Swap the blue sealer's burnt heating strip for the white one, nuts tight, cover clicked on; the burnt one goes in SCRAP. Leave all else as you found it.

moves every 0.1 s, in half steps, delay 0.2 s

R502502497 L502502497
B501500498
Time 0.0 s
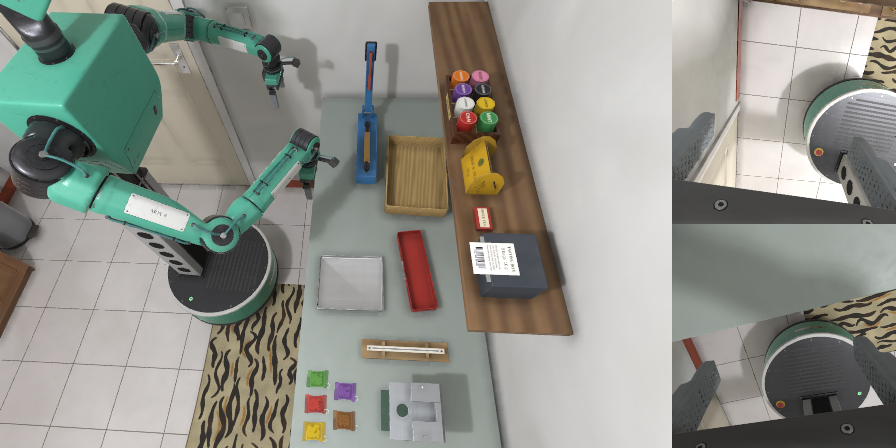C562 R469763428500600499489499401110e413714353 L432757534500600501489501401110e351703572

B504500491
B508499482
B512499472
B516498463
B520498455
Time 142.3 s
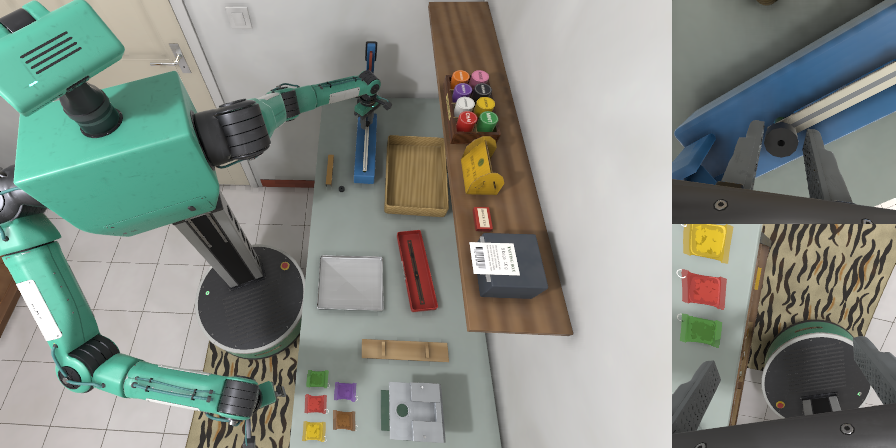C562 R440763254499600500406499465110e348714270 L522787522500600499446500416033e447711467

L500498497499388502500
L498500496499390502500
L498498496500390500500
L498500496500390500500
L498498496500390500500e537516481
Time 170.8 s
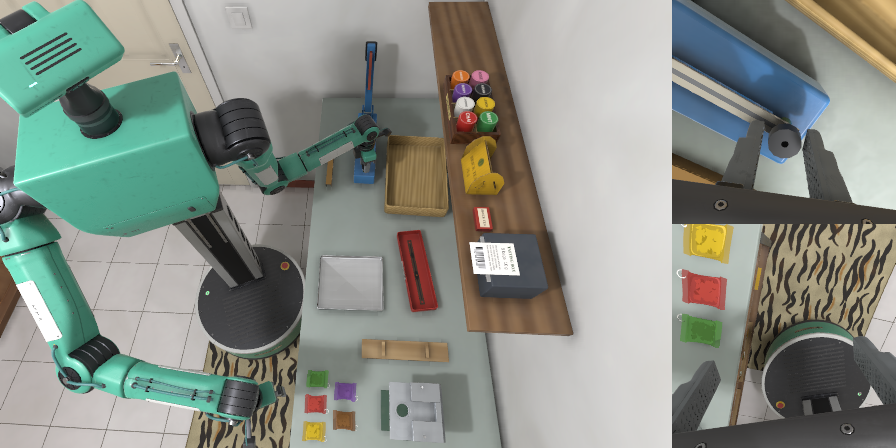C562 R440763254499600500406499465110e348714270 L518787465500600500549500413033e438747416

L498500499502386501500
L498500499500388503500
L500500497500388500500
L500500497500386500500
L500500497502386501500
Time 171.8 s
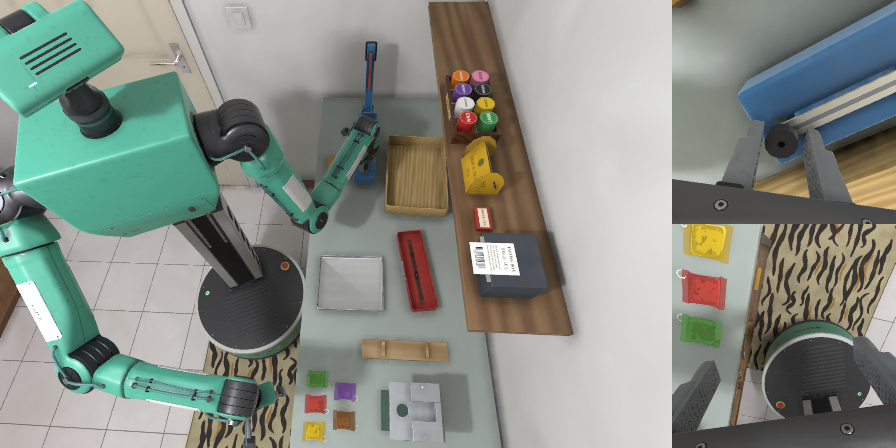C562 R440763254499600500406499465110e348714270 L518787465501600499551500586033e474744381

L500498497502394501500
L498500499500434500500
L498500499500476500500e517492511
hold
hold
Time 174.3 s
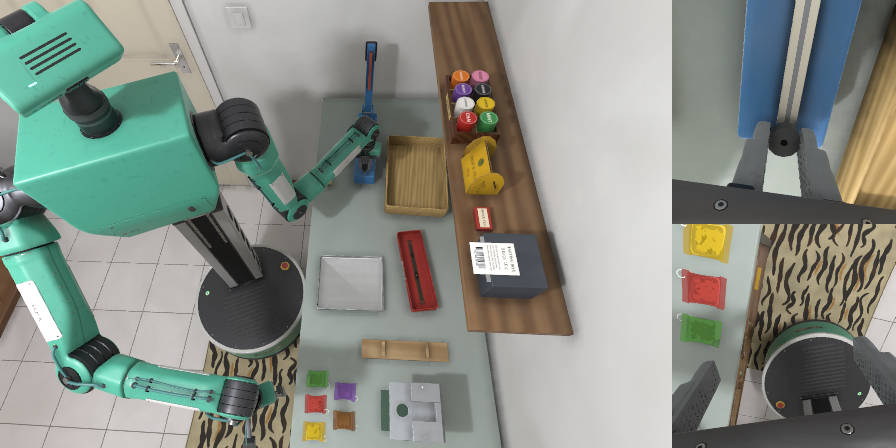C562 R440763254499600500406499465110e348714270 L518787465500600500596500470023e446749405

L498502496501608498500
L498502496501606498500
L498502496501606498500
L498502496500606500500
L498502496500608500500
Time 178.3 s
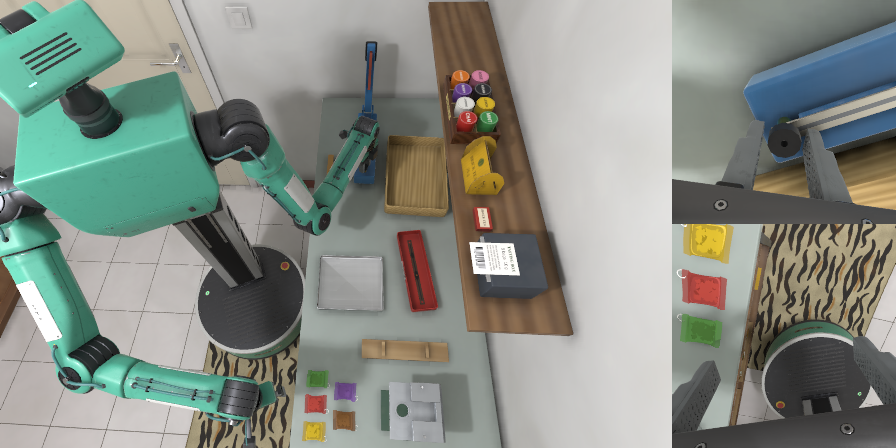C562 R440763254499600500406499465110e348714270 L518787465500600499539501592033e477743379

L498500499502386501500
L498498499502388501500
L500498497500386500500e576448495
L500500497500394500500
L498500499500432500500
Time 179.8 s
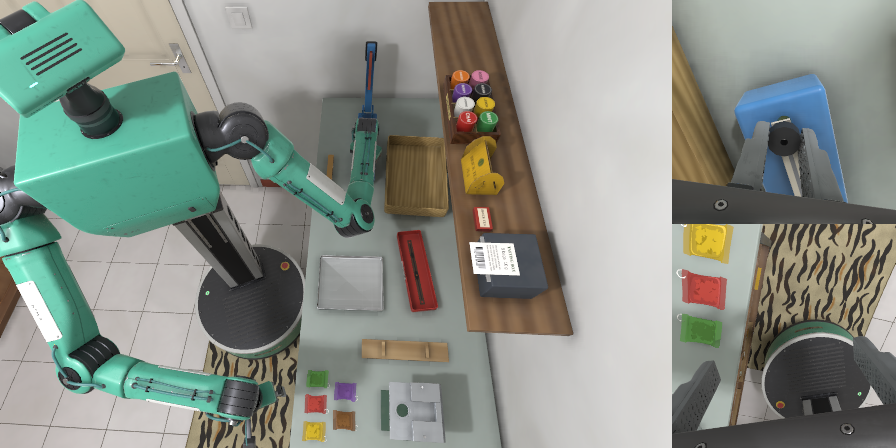C562 R440763254499600500406499465110e348714270 L518787465500600500415500552024e502727371

L497500498500608500500
L497500498500612500500
L497500498501612498500e427548543
L497500498501612498500
L497500498501614498500
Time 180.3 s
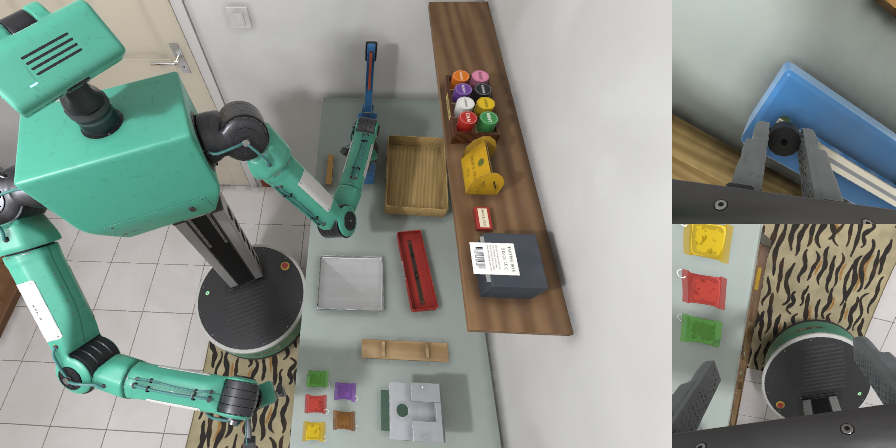C562 R440763254499600500406499465110e348714270 L518787465500600500486500599024e486739375

L497500498502614501500
L497500498502614501500
L498500499503612500500
L498500499501614498500e427520573
L498500499501612498500
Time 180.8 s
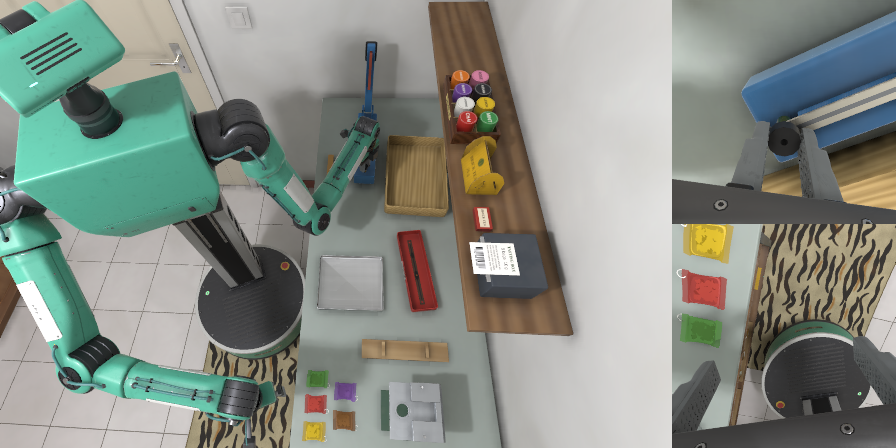C562 R440763254499600500406499465110e348714270 L518787464500600500577500563024e466748386

L498500499501612498500
L498502499503614500500
L498502499501612498500
L500502497501614498500
L500502497501614498500
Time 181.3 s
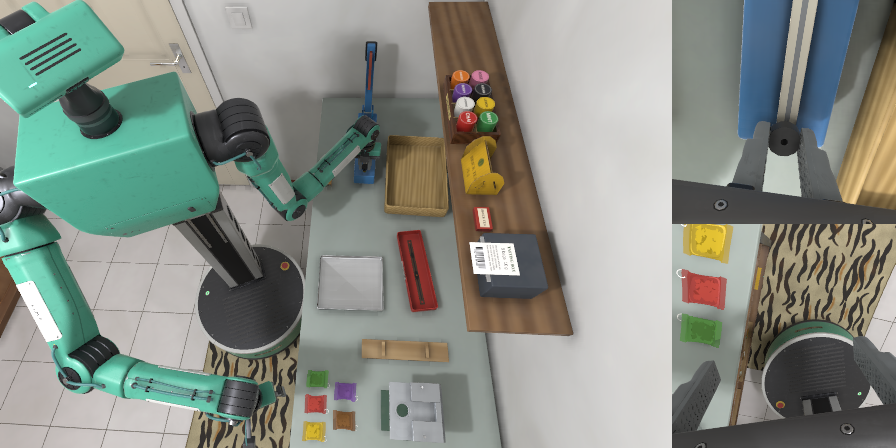C562 R440763254499600500406499465110e348714270 L518787465500600500595500468023e447750404

L500502497501612498500
L500502497501612498500
L500502497501612498500
L500502497501612498500e475468576
L501502496501610498500
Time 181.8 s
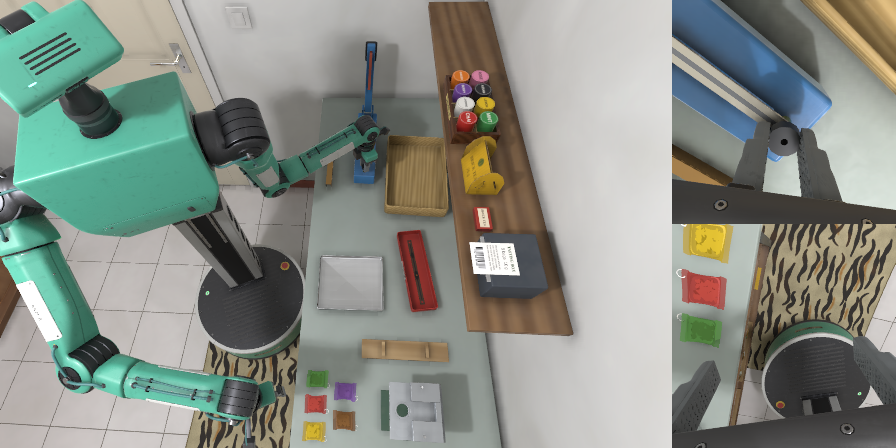C562 R440763254499600500406499465110e349714270 L518787465500600500522500402023e433744424

L499502494500610497500
L499502494500610497500
L499502494500612500500e493456568
L499502494500610500500
L498502493500612500500
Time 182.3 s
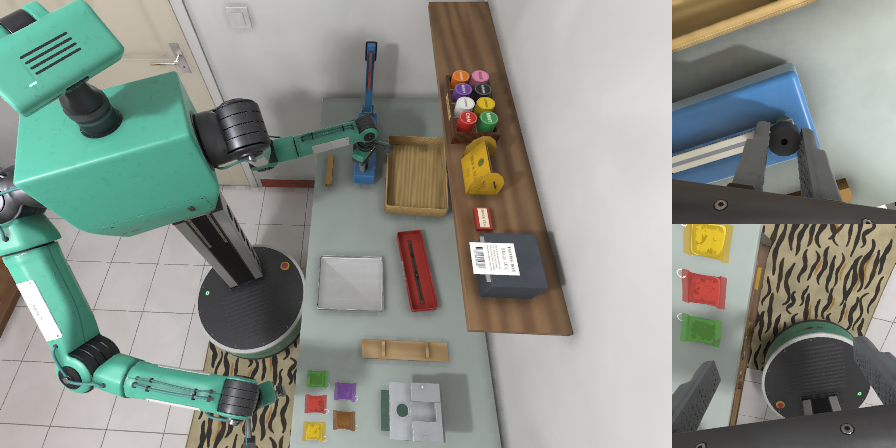C562 R440762254499600500406499465110e349714270 L518787465500600500429500430023e426734442

L498502493501602498510
L498502493500566500500e509472534
L500498497500526500500
hold
L498500499501492498500
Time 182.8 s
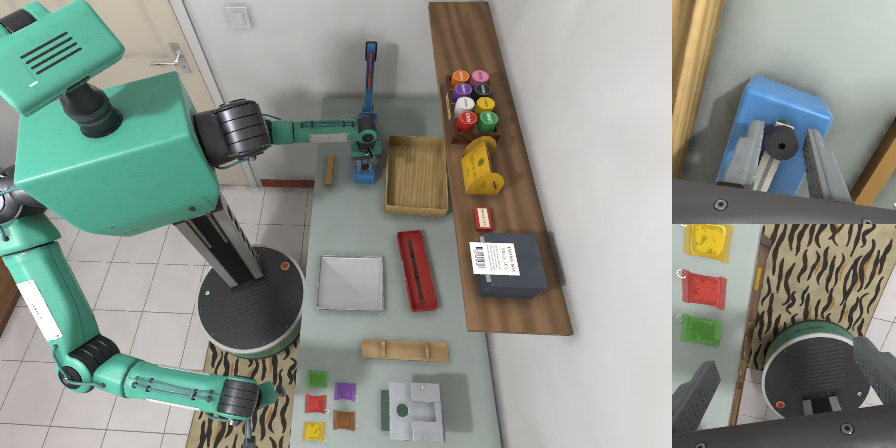C562 R440763254499600500406499465110e348714270 L518787464499600500400499493033e425725453

L498500499501454498500
L500500497500410500500
L501500496499388502500e525550441
L500502497500386503500
L500502497502386501500e531548433
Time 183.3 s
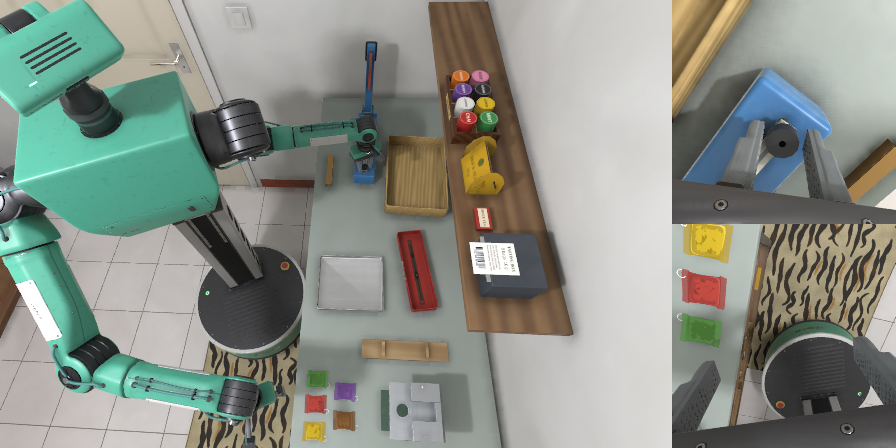C562 R440763254499600500406499465110e348714270 L518787465500600499418500443033e425731445

L498500499502386501500
L497500498500386500500
L498500499500386500500e545534434
L500502497499388502500
L501502496499386502500
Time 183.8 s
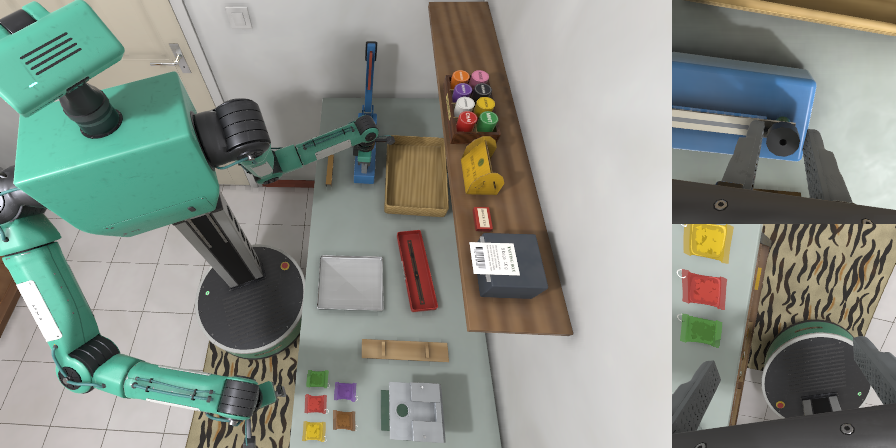C562 R440763254499600500406499465110e348714270 L518787465500600500508500400033e431743426

L500500497502386501500
L498500499502386501500e565520431
L498500499502386501500
L500500497500388500500
L500500497500386500500
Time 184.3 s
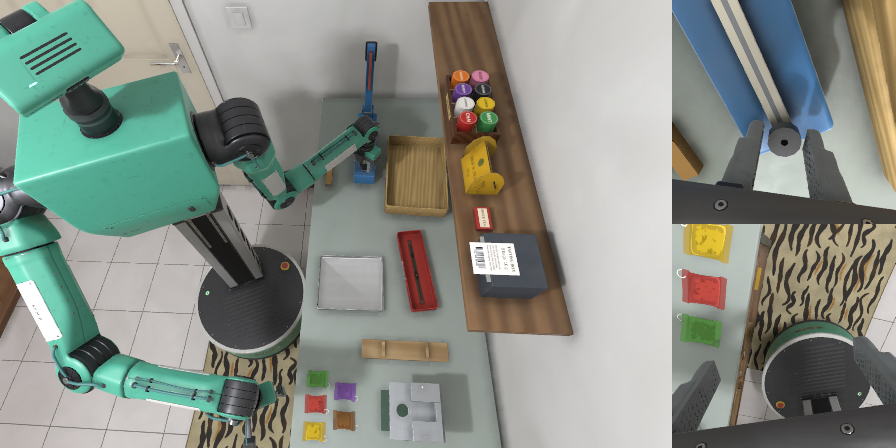C562 R440763254499600500406499465110e348714270 L518787465500600500590500457033e445749406

L498500499500388503500
L498500499500388503500
L501500498500386500500
L501500498500386500500
L498500499502388501500
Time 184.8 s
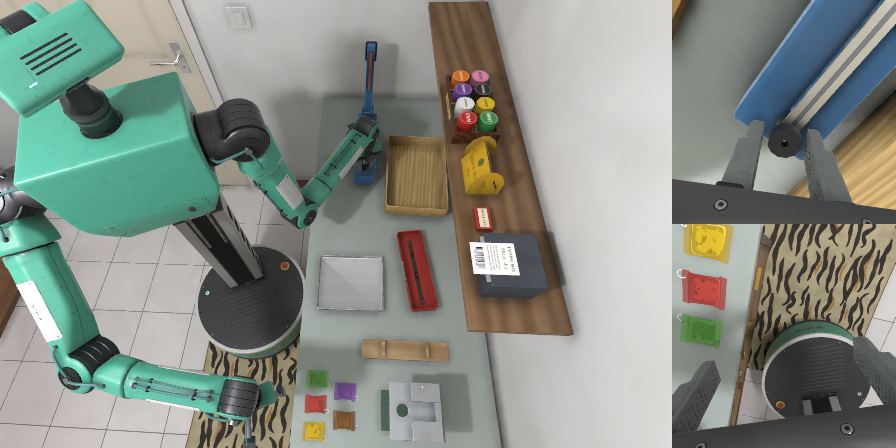C562 R440763254499600500406499465110e348714270 L518787465500600499582500557033e463748388

L498500499502388501500
L498500499502386501500
L500498497500386500500e583458477
L500498497500388500500
L498500499500386503500
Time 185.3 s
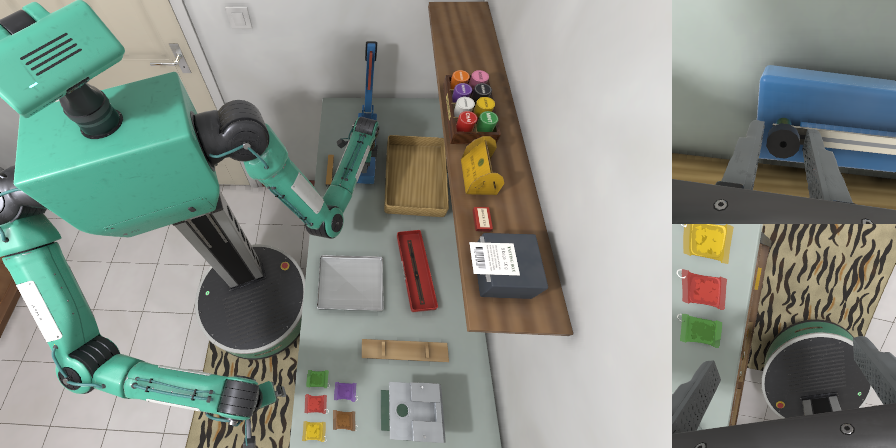C562 R440763254499600500406499465110e348714270 L518787465500600500493500600033e484740376

L498500499500386503500e578448494
L501500498500386500500
L498500499500394500500
L497500498502432501500
L498500496502474501500
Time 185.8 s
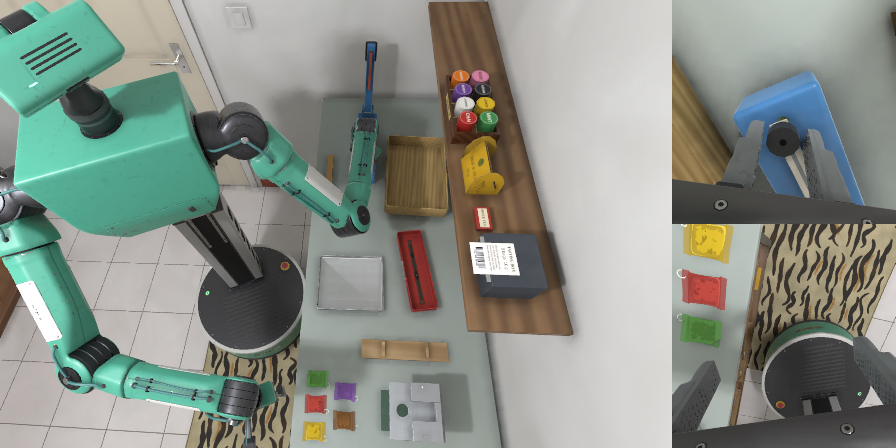C562 R440763254499600500406499465110e348714270 L518787465500600499411501546033e504726371

hold
hold
L498500499500500500467
hold
hold
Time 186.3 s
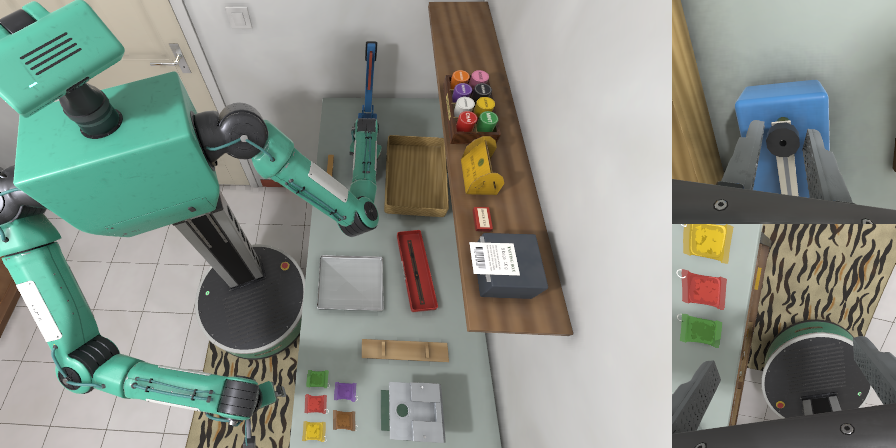C562 R440763254499600500406499465110e348714270 L518787465500600500407500536030e506724371

hold
L497500498500508500500
L498500499500546500500e471530515
L498500499500588500500
L497500498501610498500
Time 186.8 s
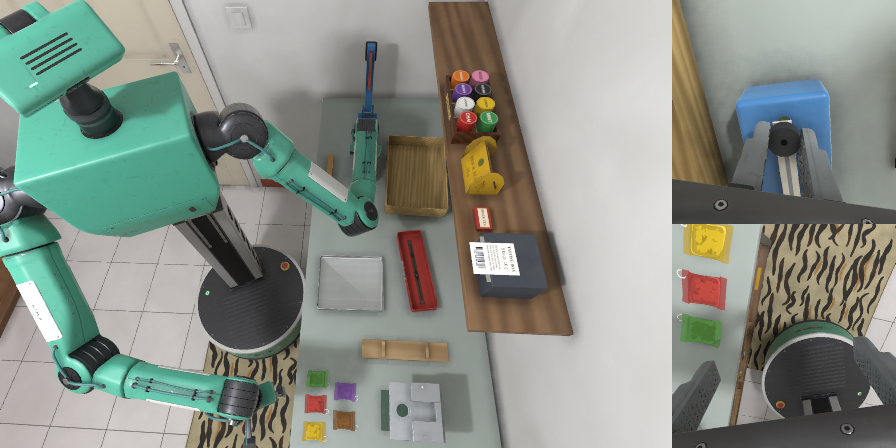C562 R440763254499600500406499465110e348714270 L518787465500600500412500548024e503726371

L497500498503614500500e429554531
L497500498503614500500
L497500498500616500500
L497500498500614500500
L497500498501616498500e425538556
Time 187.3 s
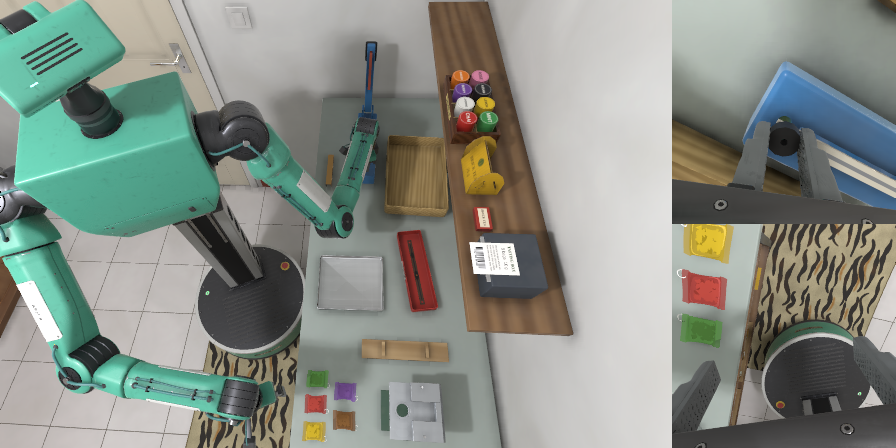C562 R440763254499600500406499465110e348714270 L518787465500600500494500600023e484740376

L498500499501614498500
L498500499503616500500
L498500499503616500500
L498500499503614500500
L498500499501614498500
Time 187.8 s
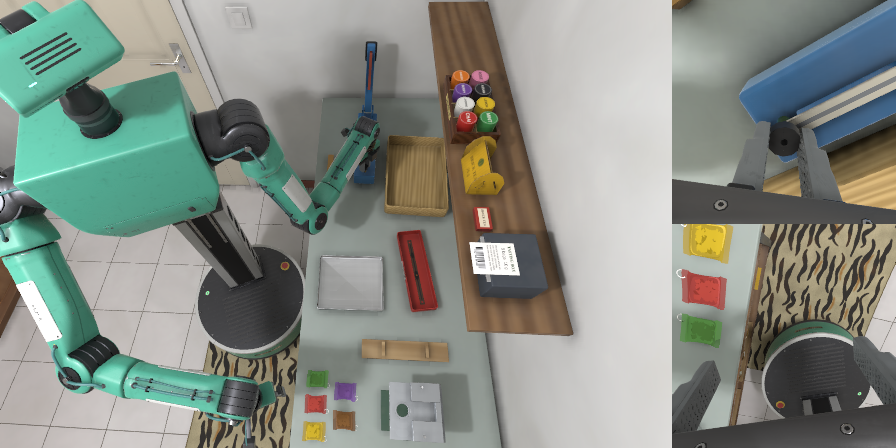C562 R440763254499600500406499465110e348714270 L518787464500600500583500556023e464748388

L498500499501616498500
L498500499501616498500
L500500497501614498500
L500502497501616498500
L500502497502614497500
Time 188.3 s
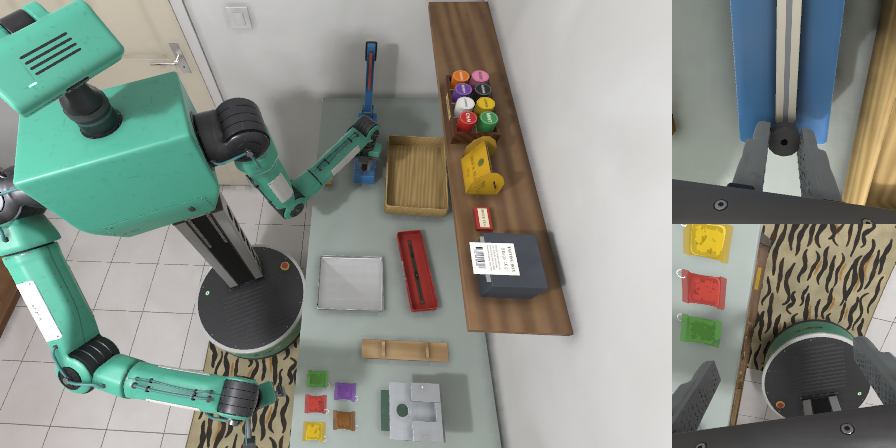C562 R440763254499600500406499465110e348714270 L518787465499600499590500457023e445749406

L500502497501614496500
L500502497500614497500
L501502496500614500500
L501502496500612500500
L501502496500614497500e483462575
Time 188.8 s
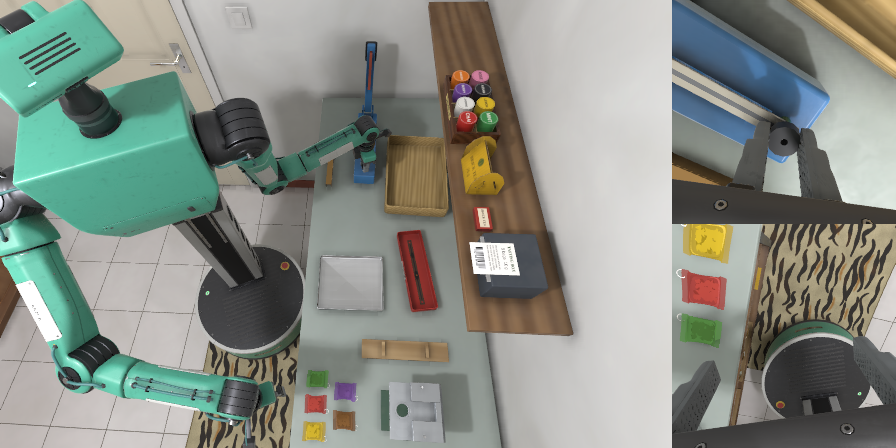C562 R440763254499600500406499465110e349714270 L518787465500600500508500400023e432743426

L499502494500614497500
L499502494501612498500
L499502494500612500500e497452570
L499502494500614500500
L498502493500606500510
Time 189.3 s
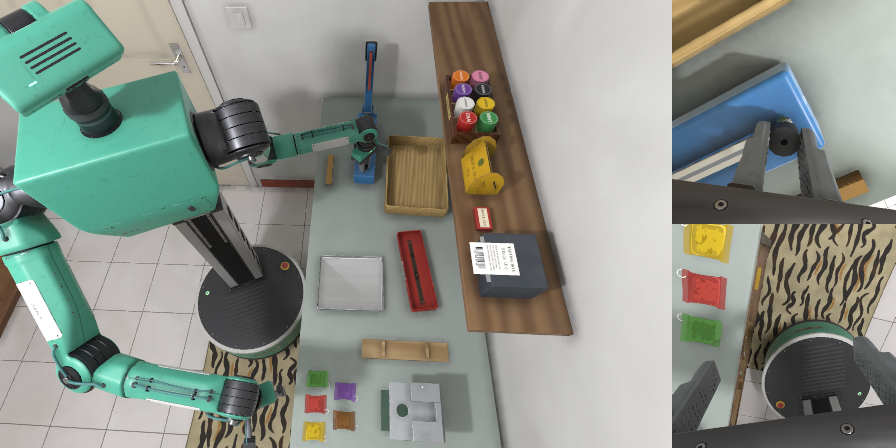C562 R440763254499600500406499465110e349714270 L518787465500600500419500442023e425732445

L498502493500566500500e508472536
L499500494501526498500
L500498497
L498498499500492500500
L500500500500454500500
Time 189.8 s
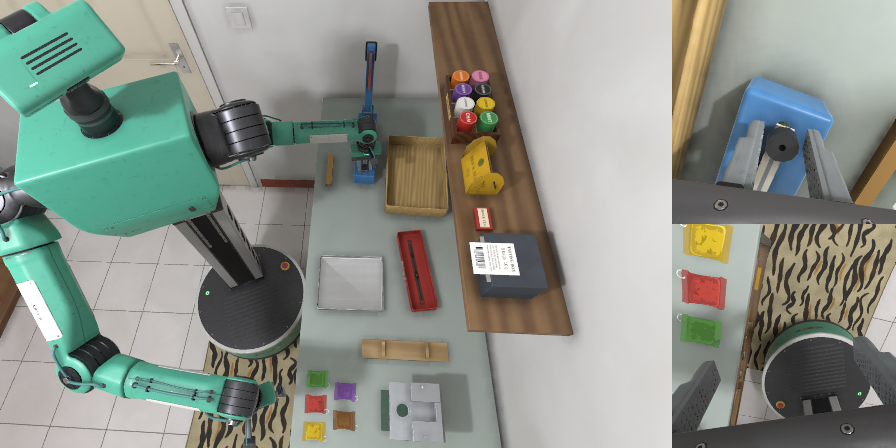C562 R440763254499600500406499465110e348714270 L518788464500600500401500490033e424725453

L500500500500416500500e518538456
L500502497500394500500
L498502496499392502500
L500500497500392503500e530544440
L498500499502392501500
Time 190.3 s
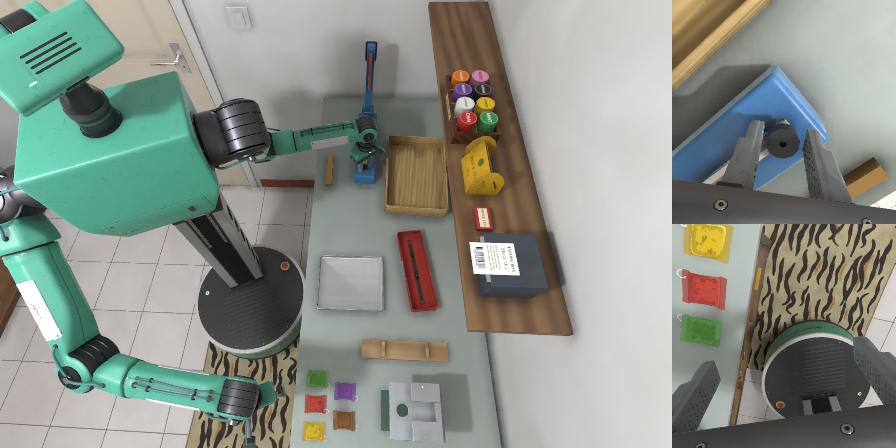C562 R440763254499600500406499465110e348714270 L518788465500600499432500427033e426734441

L500502497502390501500
L500500497502392501500
L500500497500392500500e550532435
L498500499500392500500
L500500497499392502500
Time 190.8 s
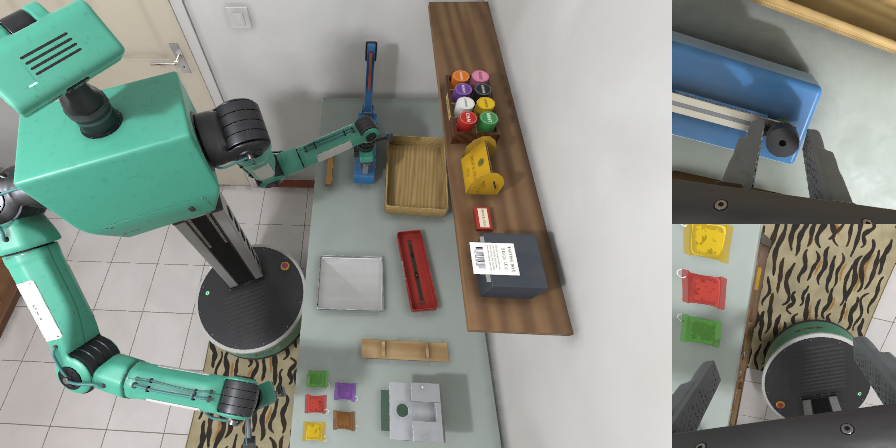C562 R440763254499600500406499465110e348714270 L518787465500600500524500403033e433744423

L500500497500394503500
L500502497502392501500
L500500497502392501500
L498500499500392500500e573504437
L498500499500392500500
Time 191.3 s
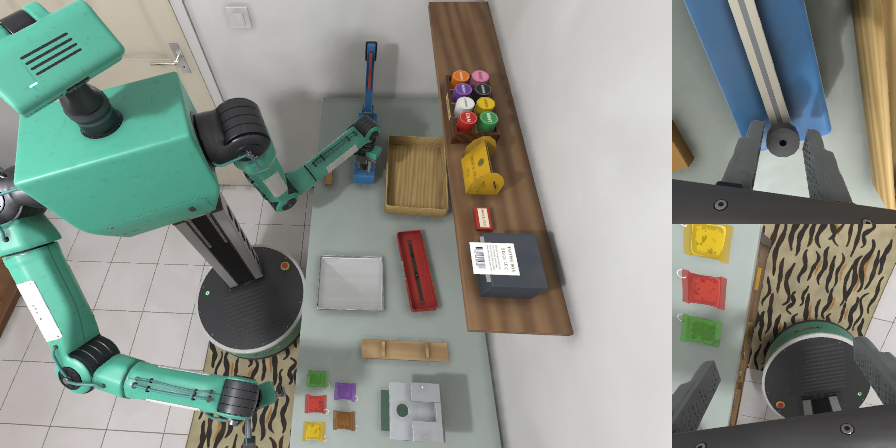C562 R440763254499600500406499465110e348714270 L518788465500600500594500467033e446750405

L500502497500392500500
L500500497502392501500
L498500499500392503500
L498500499500392503500
L498500499500392500500
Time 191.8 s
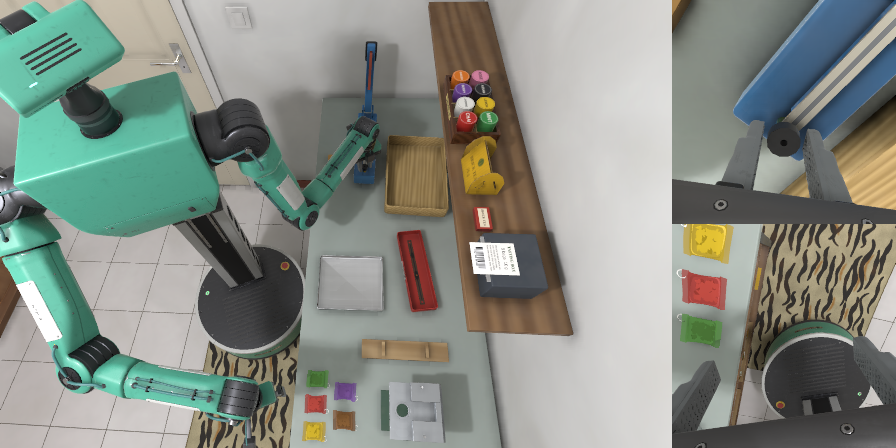C562 R440763254499600500406499465110e348714270 L518788465500600500579500561033e464748387

L500500497500392500500
L500500497502392501500
L498500499502392501500e577462478
L498500499502392501500
L498498499500392500500
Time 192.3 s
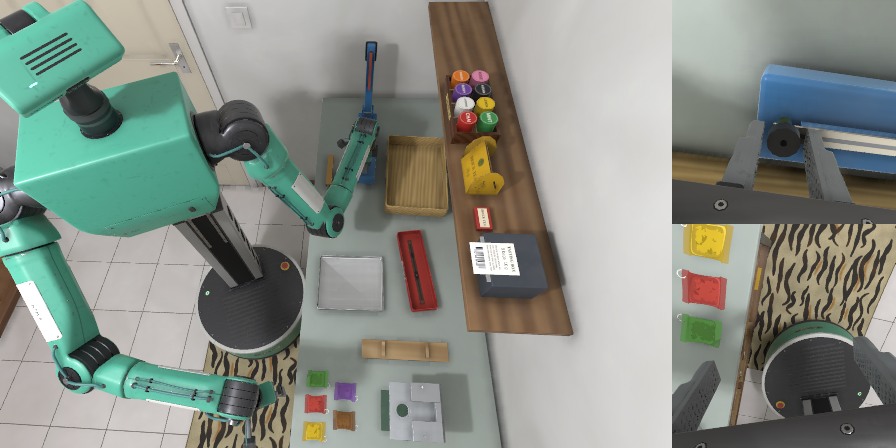C562 R440763254499600500406499465110e348714270 L518788465500600500492500600033e484740376

L500498497500392500500e572450495
L500500497500400503500
L497500498500436503500
L498500499500476500500
L498500499
